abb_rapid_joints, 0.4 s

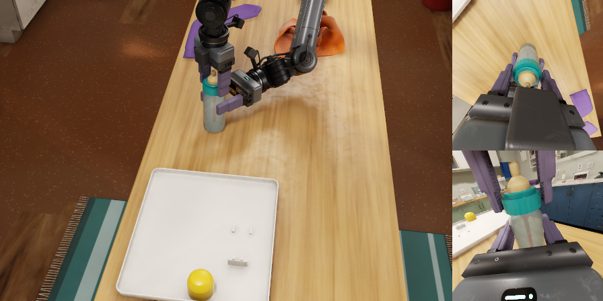R joints 22 25 -101 73 54 14 -133, 401 14 85, 71 70 0, 70 -71 0, 56. L joints 92 2 -128 95 -52 -1 -131, 398 10 139, 0 1 -100, 73 -68 0, 61. Torso joints 687. Camera 235 1058 947, 9 -71 -70, -99 -13 0
T_ROB_R: MoveAbsJ [22.3,24.9,-100.9,72.7,54.2,13.6,-133.0], vmax, fine, tool0;
T_ROB_R: g_MoveTo 56.5;
T_ROB_L: MoveAbsJ [92.0,1.6,-128.5,94.9,-51.9,-1.1,-130.9], vmax, fine, tool0;
T_ROB_L: g_MoveTo 60.7;
Set_torso [687.1];

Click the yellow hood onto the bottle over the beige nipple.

T_ROB_R: MoveAbsJ [22.6,25.0,-101.1,72.6,53.9,13.9,-132.9], vmax, fine, tool0;
T_ROB_R: g_MoveTo 51.1;
T_ROB_L: MoveAbsJ [92.3,1.8,-128.4,95.2,-51.8,-0.8,-131.3], vmax, fine, tool0;
T_ROB_L: g_MoveTo 70.3;
